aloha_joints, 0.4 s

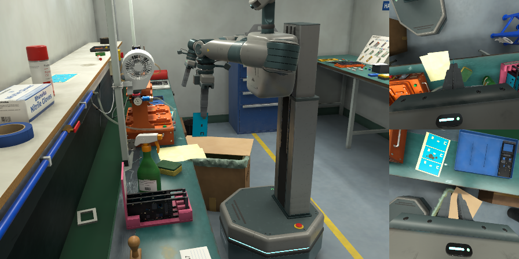R joints 96 103 -95 126 82 -75 24, 411 -562 153, 30 1 -95, 0 -100 -1, 20. L joints 118 71 -109 134 100 -86 -117, 431 342 221, 6 -2 -100, -1 100 -2, 0. Torso joints 629. Base. Camera 644 1683 632, -12 -94 -33, -99 14 -3
[2.068, 1.232, -1.897, 2.344, 1.740, -1.509, -2.047, 0.00, 1.679, 1.792, -1.660, 2.199, 1.439, -1.312, 0.423, 0.16, 0.629, 0.000, 0.000, 0.000]

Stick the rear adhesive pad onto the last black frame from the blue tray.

[2.068, 1.234, -1.896, 2.344, 1.740, -1.509, -2.049, 0.00, 1.680, 1.792, -1.659, 2.202, 1.437, -1.313, 0.425, 0.16, 0.629, 0.006, -0.027, 0.002]
